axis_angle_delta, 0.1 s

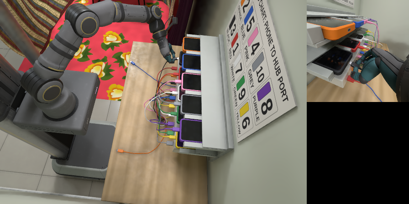R 526 264 144, 60 -5 -80, -5 -100 3, 3, tips 15 28 90, 15 49 92, 6 38 52. Base. Camera 459 -325 832, -1 46 -89, 99 10 4

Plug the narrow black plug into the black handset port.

position: 0.3 0.1 -0.1; gripper: 0.0; thumb: 0.1 0.8 -0.3; index: 0.1 -0.7 -0.4; middle: 0.0 0.0 0.0
base: 0.0 0.0 0.0
